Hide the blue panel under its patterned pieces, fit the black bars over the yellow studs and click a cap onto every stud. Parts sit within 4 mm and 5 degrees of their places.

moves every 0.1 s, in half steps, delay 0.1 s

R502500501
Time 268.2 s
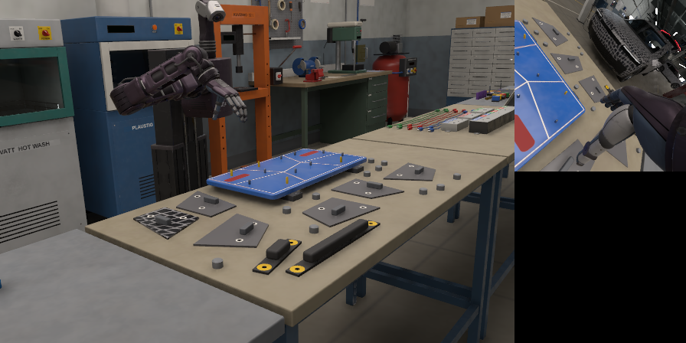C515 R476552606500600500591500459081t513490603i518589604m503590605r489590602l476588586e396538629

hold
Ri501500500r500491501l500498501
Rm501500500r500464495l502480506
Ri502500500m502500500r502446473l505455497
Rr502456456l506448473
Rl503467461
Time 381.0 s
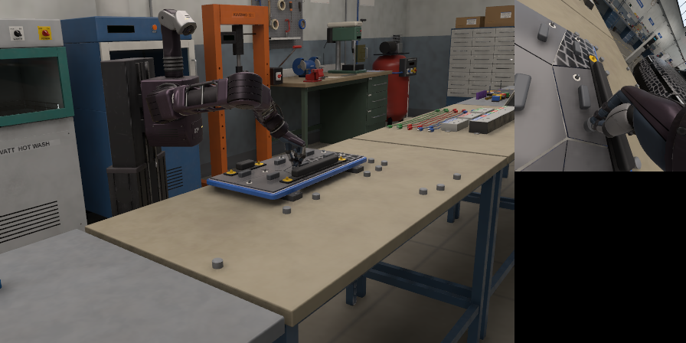C515 R527597641501600500599499517000t512535604i519540605m505540604r492533553l482533548e490530575

R503530500r500500498
Rr500500498l500500498
Rt507531479i496486492r500500498l500500498
Rr500500498
Rr500500498l500501498
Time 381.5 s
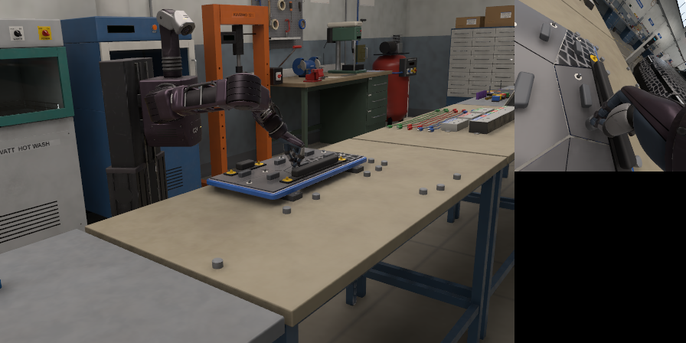C515 R526598641501600500599499517000t511539602i518537603m505539604r492533550l483533545e490531575

R510520500r500501498
R510504500
R508488497t506527483i497490494m499489492
R503472493500502500500t503508495i501505500m500503498r500500503l500500502
R491462477500504500500t501483502i503520502m501519502r499501505l500501504
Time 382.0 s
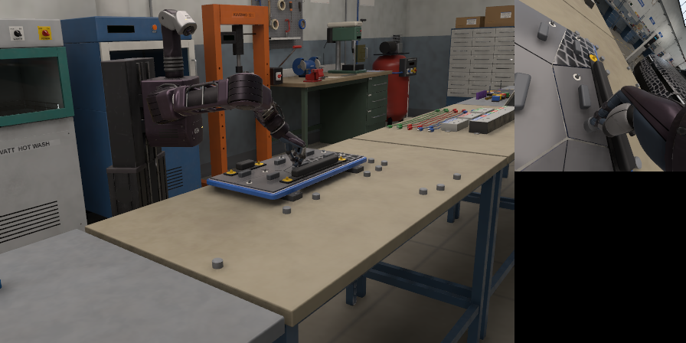C515 R527597641500600500599500517000t512540602i519537604m505539604r492534548l482534544e490530575

R483464453500506500500t500472503i502526502m500521502r500500506l500499505e462472461
R477474428500510500500t500474503i501518501
R473484404500514500500i499511500m500511500l500499502
R468492390498516501500r500500501l500500501
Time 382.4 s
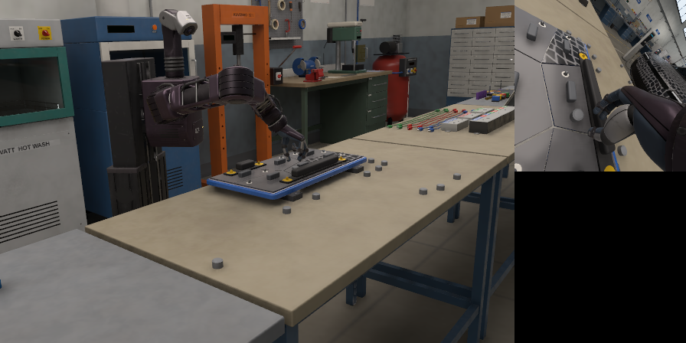C515 R524591632500600500599500512029t512519605i521561606m505559605r492534554l482533549e482525567

R465498387498516501500l500500501e402510423
R465500387498514501500e394512431
R466500389499514498500
R465500390499516498500
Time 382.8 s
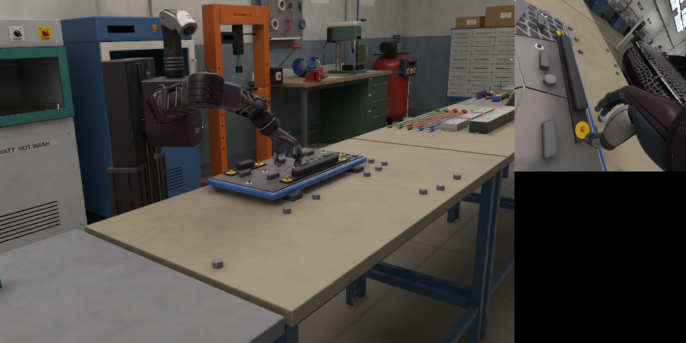C515 R518590609500600500600500502039t513514604i520565606m505565605r492534555l482533550e462528551

R464500388498516501500
R464500388498516501500
R465500387498516501500
R466500389500516500500
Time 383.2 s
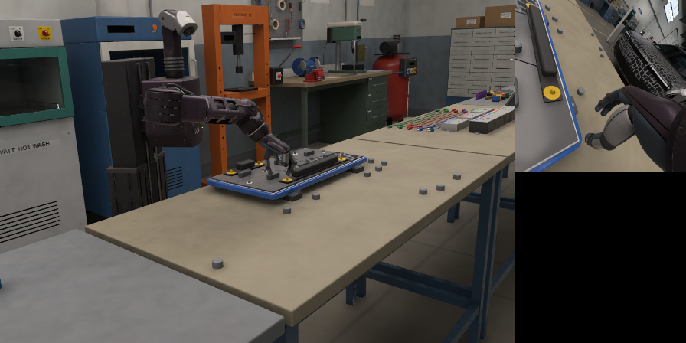C515 R509590583500600500599500489039t513513604i520565606m505565605r492534555l482533550e432538541

R465500390500516500500
R464498388498516501500
R462498389498516501500
R462500389498514501500
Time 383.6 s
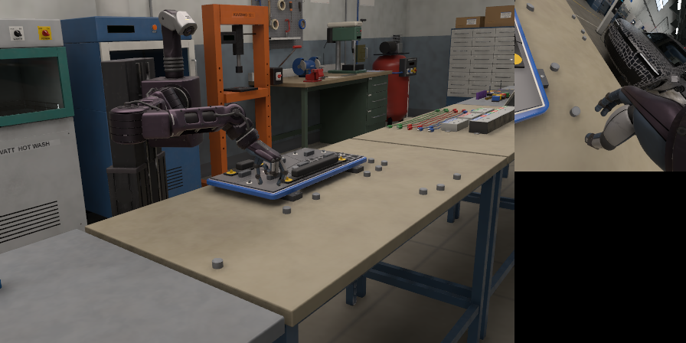C515 R503590562500600501598500480039t513513604i520565606m505565605r492534555l482533550e417545541

R462500389498514501500e449536515
R462500389498516501500e456534514
R462500392499516498500
R460502390497514500500
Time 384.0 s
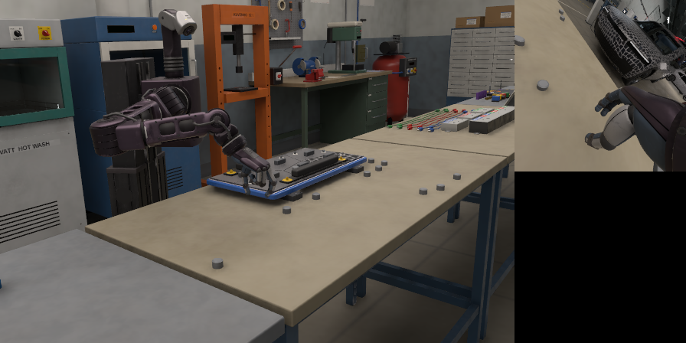C515 R495590539500600501595500469039t513513604i520565606m505565605r492534555l482533550e406552544

R458504390498514501500
R456506391498514501500e489510505
R456510394498514501500e495512504
R454516395498514501500
